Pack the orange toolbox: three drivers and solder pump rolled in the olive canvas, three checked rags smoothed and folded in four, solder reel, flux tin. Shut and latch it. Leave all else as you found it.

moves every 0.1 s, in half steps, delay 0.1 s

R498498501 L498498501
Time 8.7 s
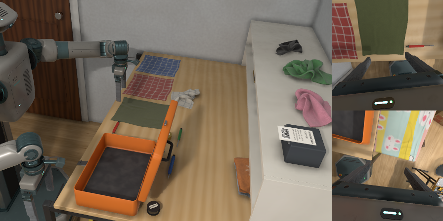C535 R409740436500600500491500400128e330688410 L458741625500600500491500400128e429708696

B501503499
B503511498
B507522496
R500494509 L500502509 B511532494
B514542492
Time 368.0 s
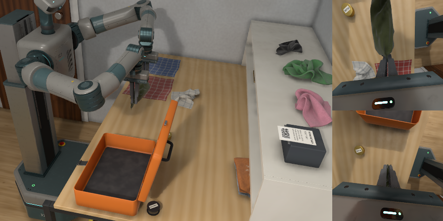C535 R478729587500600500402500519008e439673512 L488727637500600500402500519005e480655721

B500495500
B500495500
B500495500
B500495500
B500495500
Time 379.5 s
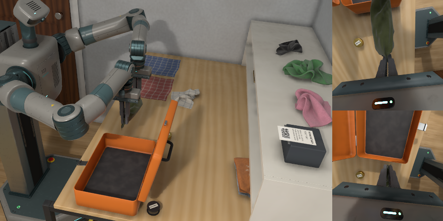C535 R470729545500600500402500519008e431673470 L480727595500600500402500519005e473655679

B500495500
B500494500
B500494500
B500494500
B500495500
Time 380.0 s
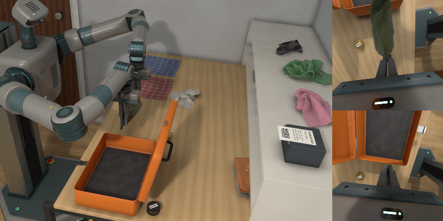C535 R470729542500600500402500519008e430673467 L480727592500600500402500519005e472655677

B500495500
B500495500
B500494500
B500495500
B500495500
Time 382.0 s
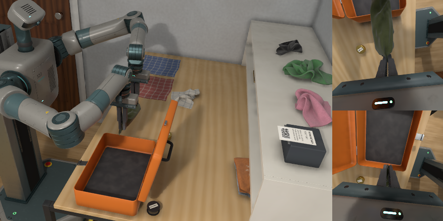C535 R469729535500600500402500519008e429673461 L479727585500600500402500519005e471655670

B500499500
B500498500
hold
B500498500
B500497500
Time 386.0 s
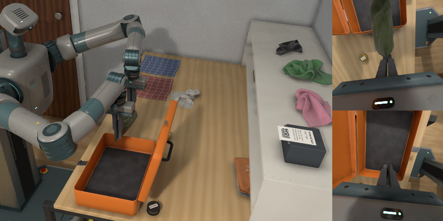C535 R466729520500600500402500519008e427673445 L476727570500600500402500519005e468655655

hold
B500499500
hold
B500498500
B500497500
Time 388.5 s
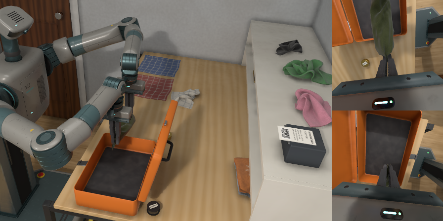C535 R464729510500600500402500519008e425673435 L474727560500600500402500519005e466655644

B500495500
B500496500
B500496500
B500496500
B500496500
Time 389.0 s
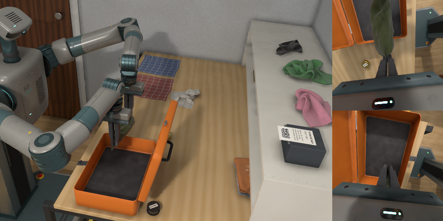C535 R463729508500600500402500519008e424673433 L474727558500600500402500519005e466655642

B500496500
B500496500
B500497500
B500497500
hold
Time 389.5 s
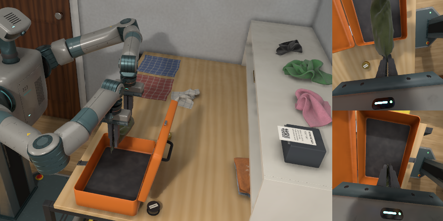C535 R463729506500600500402500519008e424673431 L473727556500600500402500519005e465655640

B500498500
hold
hold
hold
B500499500
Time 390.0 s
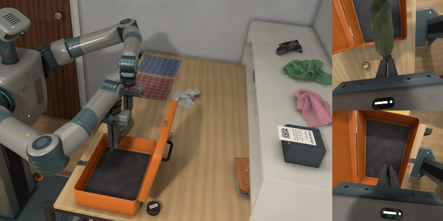C535 R463729505500600500402500519008e424673430 L473727555500600500402500519005e465655640

B500497500
B500496500
hold
hold
hold
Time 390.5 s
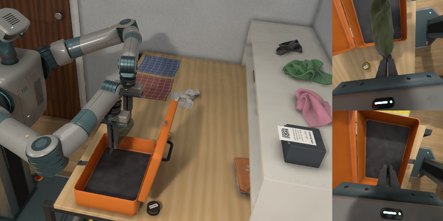C535 R463729503500600500402500519008e423673429 L473727554500600500402500519005e465655638

hold
hold
hold
hold
hold
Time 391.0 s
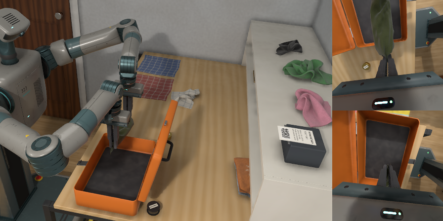C535 R463729504500600500402500519008e423673429 L473727554500600500402500519005e465655638

hold
R497498495 L495500496
R494500485 L492500486
R490502469 L488504470
R485504456 L485504456
R483506443 L483508443
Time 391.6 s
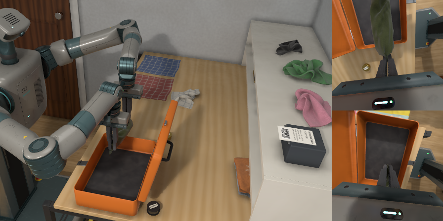C535 R462729499500600500402500519008e420674426 L472728550499600500402499519005e466656634

R480510438 L480510438499500498500
R482514441 L480516442
R482522450498502501500 L482524450
R486532465 L486534465e508516460
R488544477 L489546476e508522473
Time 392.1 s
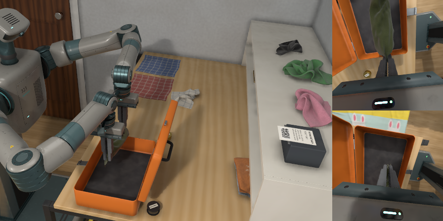C535 R458733487500600500402500520008e412677417 L468732538500600500402500519005e468657622

R491552487 L490552485
R491554491 L491554491
R493552495 L491552496
R492546498 L492550498
R493542499 L493544499
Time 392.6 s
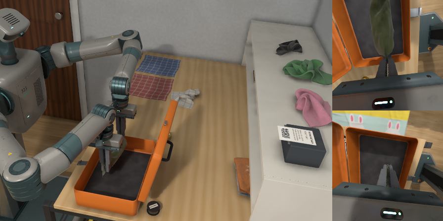C535 R457745485500600500402500520008e410684415 L467744535500600500402500519005e470663619

R494538501e499518498 L492540502
R492538502e499518498 L492538502
R493536504e500518500 L492536502
R490536503e499520498 L492538502
R493532504 L493534504
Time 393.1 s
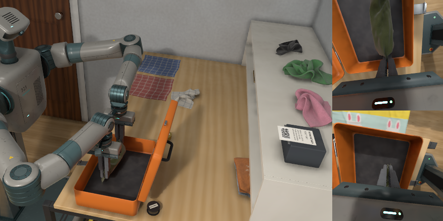C535 R455754485500600500402500520008e409688414 L465753535500600500402500520005e471669618

R490526503 L493528504
R488522504 L488524504
R488518504 L488518504
R488514504 L487516505
R487514505 L487512505e501504497
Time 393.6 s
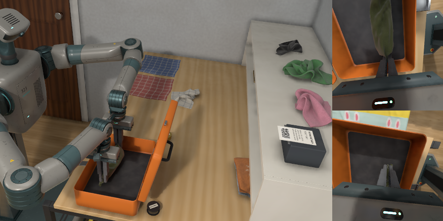C535 R453760485500600500402500520008e409691414 L463759536500600500402500520005e472672618

R485512506 L485512506
R484512504 L486512503
R486512503 L486514503
R486512503 L486514503
R487510505 L487512505
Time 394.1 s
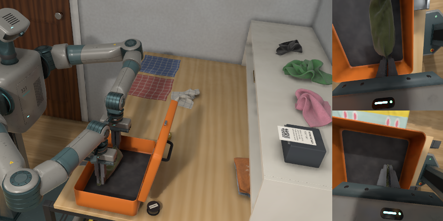C535 R450763486500600500402500520008e408693413 L460762536500600500402500520005e472673618

R485508506 L485510506
R485508506 L485510506
R484508504 L484508504
R484508504 L484508504
R484506504 L484508504
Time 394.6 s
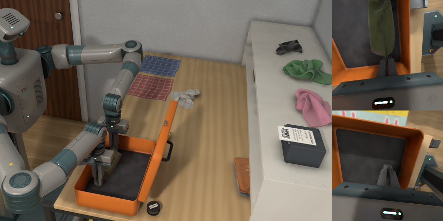C535 R447765486500600500402500520008e407694413 L457765537500600500402500519005e472675617

R485506506 L485508506
R487506505 L487508505
R487506505 L487506505
R488504504 L488504504
R490504503 L490504503
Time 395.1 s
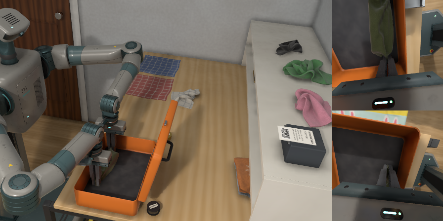C535 R445766487500600500402501520008e406695412 L455766537500600500402500519005e472676617

R492504502
hold
hold
hold
R498498501500500500500 L498498501500500500500
hold
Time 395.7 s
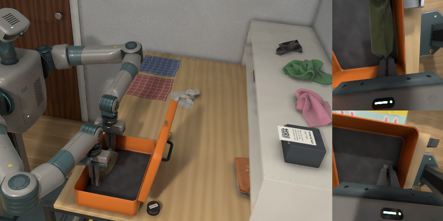C535 R445766487501600500402501520008e406695412 L455766537501600500402501519005e472676617

hold
hold
R498498501500500500500
hold
hold
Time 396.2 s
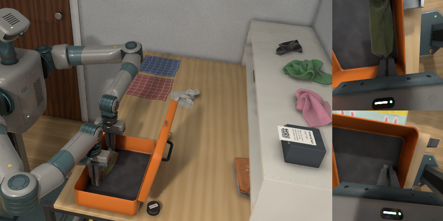C535 R445766487501600500402501520008e406695412 L455766537501600500402501519005e472676617

hold
hold
R496500502500500500518 L498500501500500500519
R494504501499500503500 L496502502
L496502502501500502500
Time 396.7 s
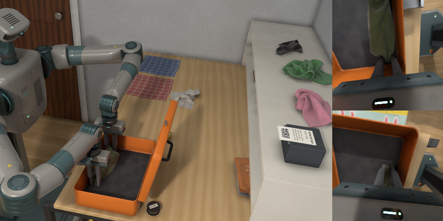C535 R445766487500600500402500520026e406695412 L455766537501600500402501519024e472676617

R496502502
hold
hold
R498498501500498500500
L498496501
R497496499 L498494501
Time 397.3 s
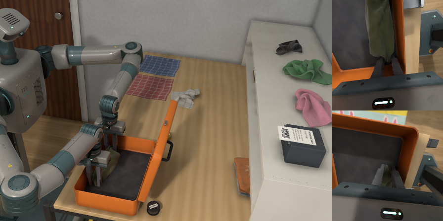C535 R445766487500600500402500519026e406695412 L454767537500600500402500519024e472676617

R497494499 L499492503
R497490499 L497488504
R499484498 L498484505
R498480496 L498480505
R498474496 L501476506
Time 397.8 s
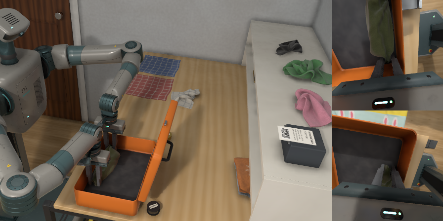C535 R444764486500600500402500519026e405694411 L454764538500600500402500519024e472675618

R499468498 L500470504
R500460500 L500460504
R498450501 L500450504
R499440503 L500440504
R500434504 L501434502
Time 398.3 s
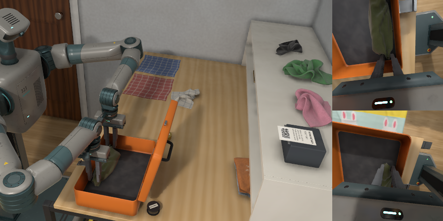C535 R444754486500600500402500519026e405690411 L455754538500600500402500519024e471669619

R502432504 L501432502
R502434504 L501434502e490460503
R502438504 L501438502e491462505
R500446504 L501448502e491468500
R499460503 L499462503
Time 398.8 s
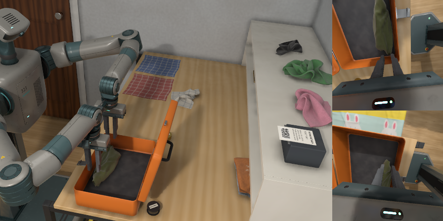C535 R445742486500600500402500519026e406683412 L455742538500600500402500519024e469661621

R498476501 L499478503
L499488503
hold
R499498503
hold
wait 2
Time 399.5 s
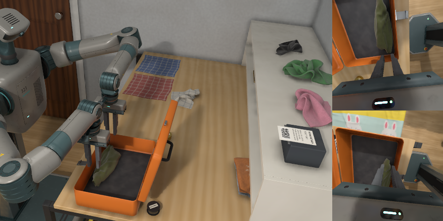C535 R445739486500600500402500519026e406681412 L456739538500600500402500519024e468659621

hold
B500504500
B500512500
B500522500
B500531500
B500539500
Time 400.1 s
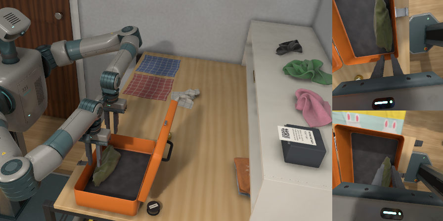C535 R446739492500600500402500519026e408681420 L457739544500600501402500519024e470659630

B500546500
B500553500
B500559500
B500564500
B500567501
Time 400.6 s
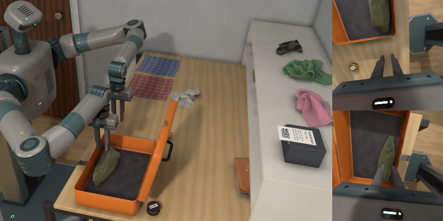C535 R451739518500600500402500519026e413681448 L462739571500600500402500519024e475659657

B501570501
B501572500
B500573500
B500572500
L496498502 B500570501
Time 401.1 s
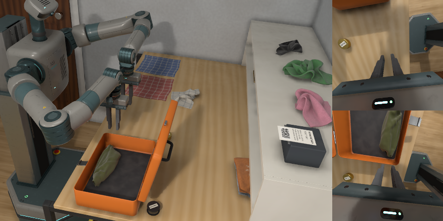C535 R459739559500600500402500519026e420681485 L470739612500600500402500519024e483659694

B500566501
R498498501501500502500 B500562500
R497498499 B500557500
B500551500
B500543500
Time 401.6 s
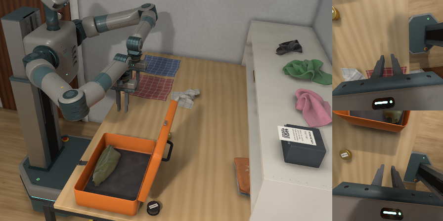C535 R465739591499600500402499519026e426681516 L476739643500600500402500519024e488659726

B500536500
B500528500
B500519500
B500509500
hold
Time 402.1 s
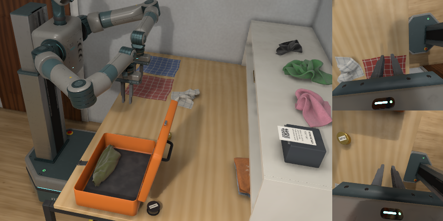C535 R468739604499600500402499519026e429681529 L478739656500600500402500519024e491659739

hold
R507500505500500500503 L495500503500500500504
R518502517 L491504512
R539506534 L483508523
R557512547 L477514528
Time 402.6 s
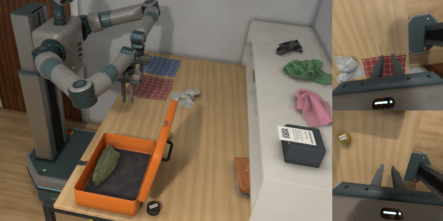C535 R471740605499600500402499519029e432682531 L477740657500600500402500519028e491659740

R571516557 L471518534
R581518563 L465520537
R586518567501500497500 L463520540
R587516569 L463520540
R587516569 L463522540
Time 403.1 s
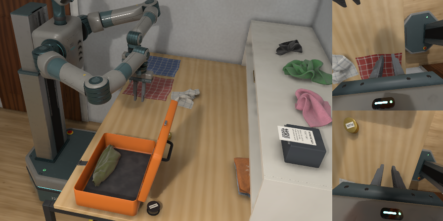C535 R488744619499600500402499519029e447684545 L470744664500600500402500519028e491661745

R584518568 L464522538
R577522568 L468522533
R568524568501502497500 L472522529
R555526568e543506572 L477524521
R542526570e541510571 L483528514e502514499
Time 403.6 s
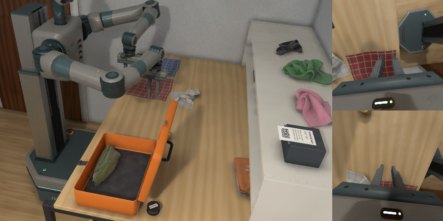C535 R505749633499600501402499520029e459686562 L464749671500600500402500519028e491664750

R533528573 L485530510
R528528573 L489526506
R525532573 L489530506
R525532573499500498500 L491530505
R524532571 L491528505
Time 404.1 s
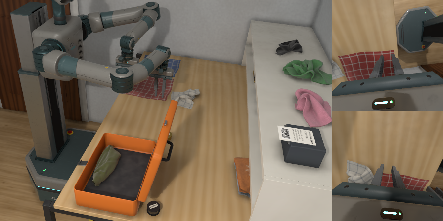C535 R511755648499600501402499520029e466690578 L462755673500600500402500519028e492668749

R523530565 L491528505
R519528551 L493526504
R514524538 L495524503502500499500
R506522524 L496520500
R502520512 L496518500
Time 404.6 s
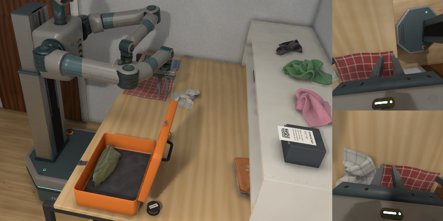C535 R516762660499600500402499520029e469693589 L460762674500600501402500519028e493672748

R499518503 L497518499
R499518498 L498518501
R497518499 L498518501
R497518499 L498518501
R497516499 L497518499
